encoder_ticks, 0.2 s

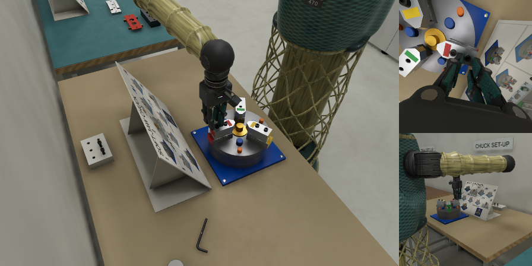R joints 86 40 83 113 83 82 10, 660 -78 164, 0 1 -100, 90 -44 0, 21. Torso joints 802. Base. Camera 1197 247 832, -53 -37 -76, -58 81 1
3024,2500,2993,3333,2993,2979,2159,21,802,0,0,2048

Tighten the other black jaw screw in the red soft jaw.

3030,2496,2988,3322,2996,2977,1883,26,801,0,0,2048
